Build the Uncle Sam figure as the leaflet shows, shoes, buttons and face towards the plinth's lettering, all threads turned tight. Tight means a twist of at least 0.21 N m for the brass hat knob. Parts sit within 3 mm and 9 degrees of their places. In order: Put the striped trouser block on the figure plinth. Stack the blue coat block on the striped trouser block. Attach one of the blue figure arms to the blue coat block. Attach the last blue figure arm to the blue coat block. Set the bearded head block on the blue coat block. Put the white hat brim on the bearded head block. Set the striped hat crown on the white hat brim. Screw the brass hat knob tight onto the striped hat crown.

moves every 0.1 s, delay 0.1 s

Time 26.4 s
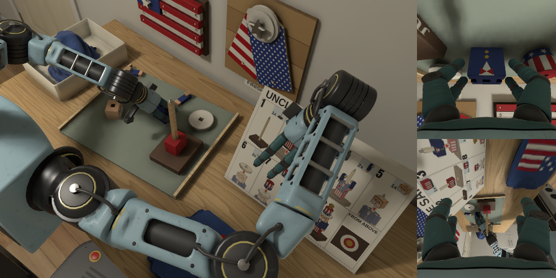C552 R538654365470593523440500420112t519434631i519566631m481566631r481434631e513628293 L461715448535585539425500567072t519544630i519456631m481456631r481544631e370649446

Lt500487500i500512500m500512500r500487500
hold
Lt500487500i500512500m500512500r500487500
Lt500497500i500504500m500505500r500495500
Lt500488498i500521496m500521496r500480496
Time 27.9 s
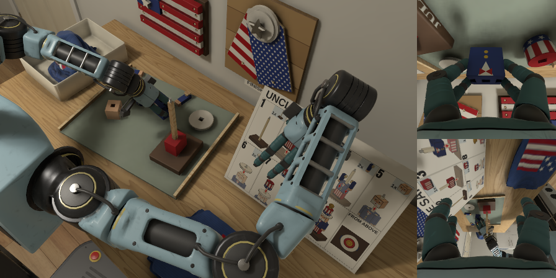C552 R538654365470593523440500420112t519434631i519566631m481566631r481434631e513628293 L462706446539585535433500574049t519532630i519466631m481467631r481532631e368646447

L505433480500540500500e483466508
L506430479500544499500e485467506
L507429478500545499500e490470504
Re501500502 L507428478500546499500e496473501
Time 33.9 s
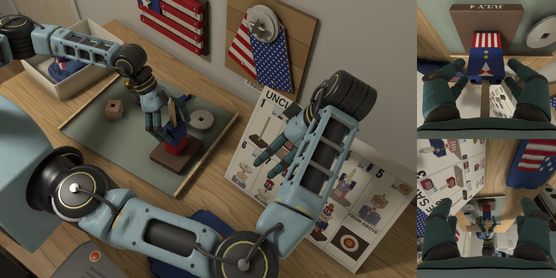C552 R538654365470593523440500420112t519434631i519566631m481566631r481434631e513628293 L475696413544585471554501584070t519543631i519456631m481457631r481543631e375644445

L491488506
L487482512501499501500
L482481522501498501500
L478483534502496503500
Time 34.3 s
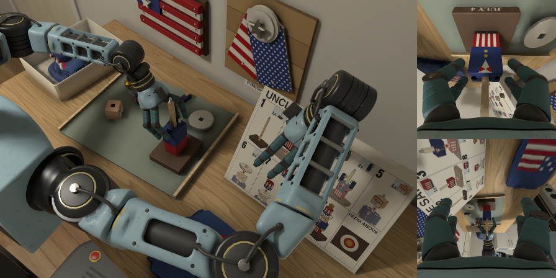C552 R538654365470593523440500420112t519434631i519566631m481566631r481434631e513628293 L473694414544585471554501584070t519543631i519456631m481457631r481543631e373643446

L475489544502495504500
L473496553503494505500
L472503558503493505500
L472508561503493506500
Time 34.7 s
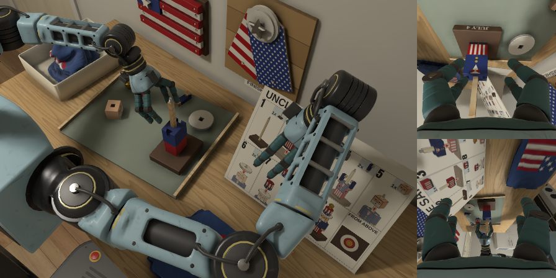C552 R538654365470593523440500420112t519434631i519566631m481566631r481434631e513628293 L466690427543587475550501587070t519543631i519456631m481457631r481543631e366640449

L472510562503492506500
L472511562503492506500
L472511562503492506500
L472512562503492506500
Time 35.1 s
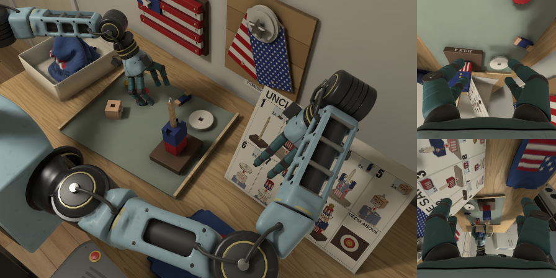C552 R538654365470593523440500420112t519434631i519566631m481566631r481434631e513628293 L457692446539590481542501591070t519543631i519456631m481457631r481543631e359640450

L472512562503492506500
L472512562503492506500
L472512562503492506500
L472512562503492506500
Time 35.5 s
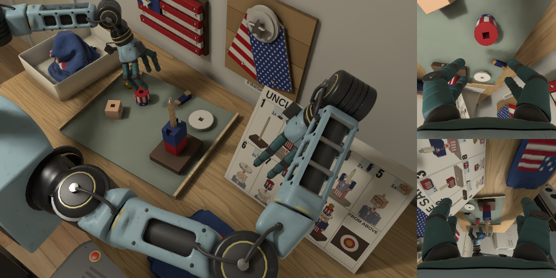C552 R538654365470593523440500420112t519434631i519566631m481566631r481434631e513628293 L449696466535593486535501594070t519543631i519456631m481457631r481543631e357640451

L473512561503492506500
L473512558503493506500
L477512551503494506500
L480512541503495505500
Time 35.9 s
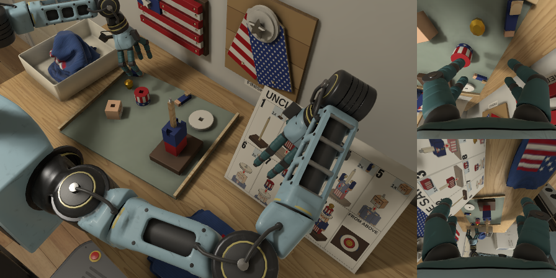C552 R538654365470593523440500420112t519434631i519566631m481566631r481434631e513628293 L441700485530595491527501596070t519543631i519456631m481457631r481543631e359640450

L486510529502496503500
L492508517
L496505508
hold
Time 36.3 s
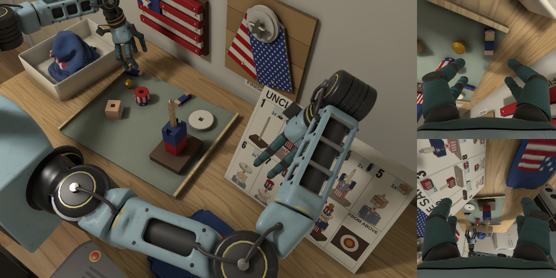C552 R538654365470593523440500420112t519434631i519566631m481566631r481434631e513628293 L436704497526596493522501598070t519543631i519456631m481457631r481543631e365641449

L498501500
hold
hold
hold
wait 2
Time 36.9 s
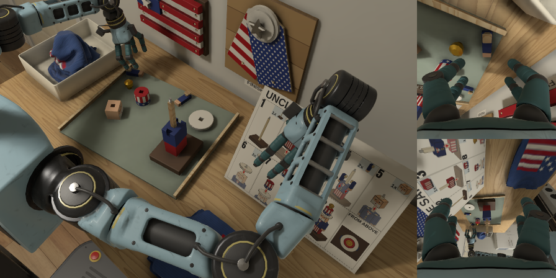C552 R538654365470593523440500420112t519434631i519566631m481566631r481434631e513628293 L436705497526596494522500598070t519543631i519456631m481457631r481543631e365641449

L499500499t500489500i500512500m500512500r500487500
L499501499
L499503499t500489500i500511500m500512500r500488500
L499505499t500488500i500512500m500512500r500488500
L499506499500500501500t500496499i500506499m500506499r500494499
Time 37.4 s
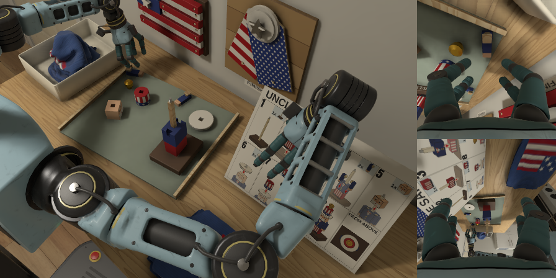C552 R538654365470593523440500420112t519434631i519566631m481566631r481434631e513628293 L436705497526596494522500598048t519532631i519467631m481468631r481531631e365642449

L499506499t500486496i500521494m500521494r500479494
L499506499t500497499i500504499m500504499r500497499
L499506499t500488497i500517495m500517495r500484495
L499507500t500503502i500495503m500495503r500506503
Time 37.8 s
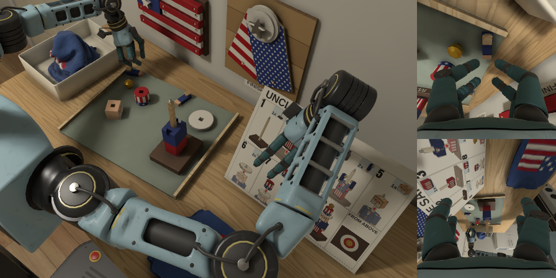C552 R538654365470593523440500420112t519434631i519566631m481566631r481434631e513628293 L436708497525597494522501598024t519521629i519481629m481481629r481518629e367642448

L499507500i500495502
L499506499501500500500m500491503
L499506499
L499509499
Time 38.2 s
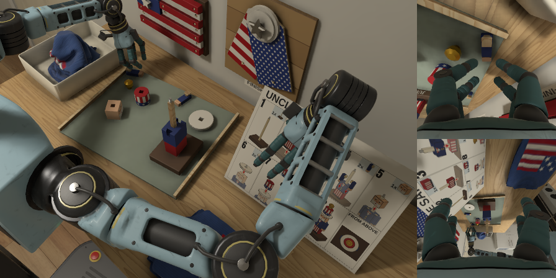C552 R538654365470593523440500420112t519434631i519566631m481566631r481434631e513628293 L436710497525597494522500598030t519523631i519478631m481478631r481523631e368643448

L499513499
L499520499
L499524499
L498523499
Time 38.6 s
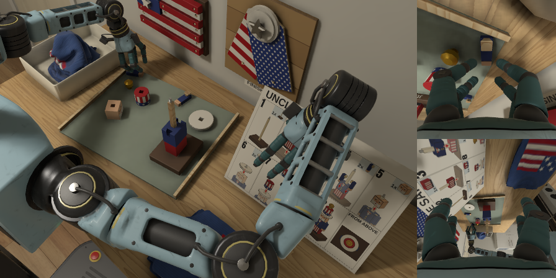C552 R538654365470593523440500420112t519434631i519566631m481566631r481434631e513628293 L436715497525597495522500598031t519524631i519477631m481477631r481523631e369645447

L499518499
hold
hold
L498501499
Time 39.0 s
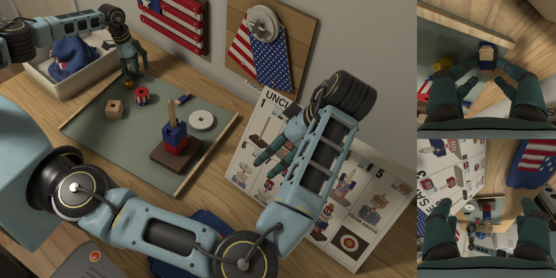C552 R538654365470593523440500420112t519434631i519566631m481566631r481434631e513628293 L436720497525597495522500598031t519524631i519477631m481476631r481523631e372648446

hold
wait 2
Lt500492500i500508500
hold
hold
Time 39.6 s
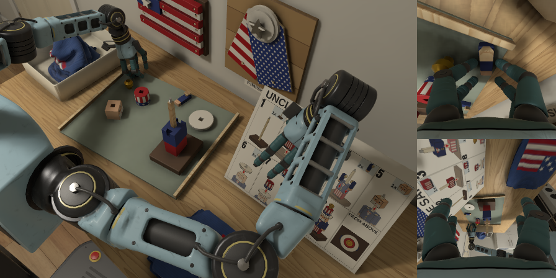C552 R538654365470593523440500420112t519434631i519566631m481566631r481434631e513628293 L436720498525597495522500598024t519520631i519480631m481476631r481523631e372648445

Lt500497500
Lt500495499i500506500
Lt500494499i500508500
Lt500492498i500510499
Lt500492498i500512497
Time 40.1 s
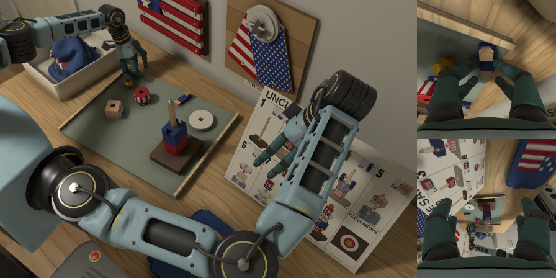C552 R538654365470593523440500420112t519434631i519566631m481566631r481434631e513628293 L436720498525597495522500598018t519517632i519482632m481476631r481523631e372648445

Lt500491497i500514495
Lt500491496i500513495
hold
hold
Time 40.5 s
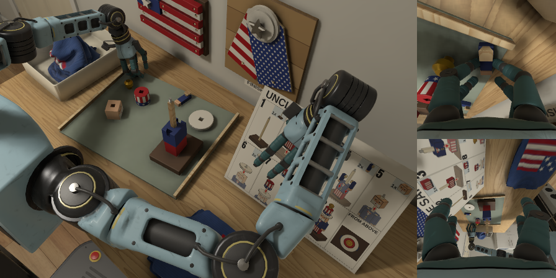C552 R538654365470593523440500420112t519434631i519566631m481566631r481434631e513628293 L436720498525597495522500598017t519516632i519483633m481476631r481523631e372648445

hold
L498496499
L499492498500499500500
L500484493500498500500
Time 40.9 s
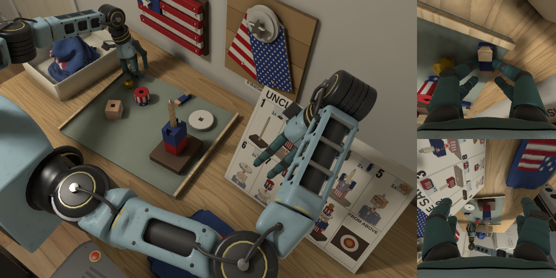C552 R538654365470593523440500420112t519434631i519566631m481566631r481434631e513628293 L436720497525597495522500598017t519515631i519482633m481476631r481523631e372648445

L502477485500496500500
L505472473500493500500
L507469461500490500500
L510468451500488500500e470480509
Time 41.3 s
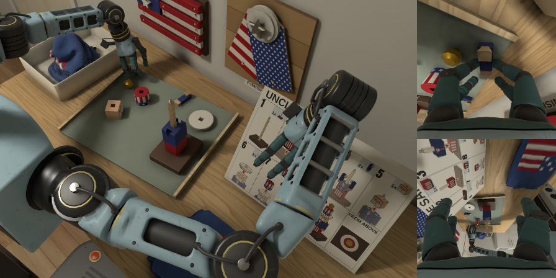C552 R538654365470593523440500420112t519434631i519566631m481566631r481434631e513628293 L437715494524597496518499598017t519515631i519482633m481476631r481523631e366645448

L511468444499486499500e474479507
L512473440499485499500
L513479439499485500500
L513491439499485500500
